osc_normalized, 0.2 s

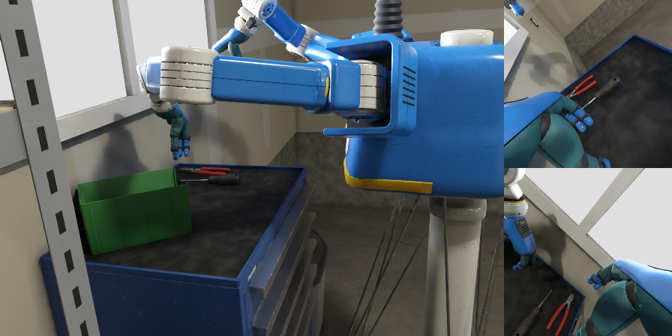R 498 -111 318, 0 0 -100, 100 0 0, 96, tips 15 -12 123, 21 106 124, 4 106 125. L 567 88 150, -4 16 -99, -21 96 17, 55, tips 15 -12 124, 21 -82 126, 4 -82 126. Camera -3 1090 461, 33 -89 -31, -94 -33 -7

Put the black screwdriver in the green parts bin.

[0.000, -0.002, 0.000, 0.000, 0.000, 0.000, -1.00, 0.000, 0.000, 0.000, 0.000, 0.000, 0.000, 0.000, 0.000, 0.000, -0.059, -0.273, -0.114, -0.057, -0.015, -0.055, -0.16, 0.000, 0.000, 0.000, 0.000, 0.000, 0.000, 0.000, 0.000, 0.000]
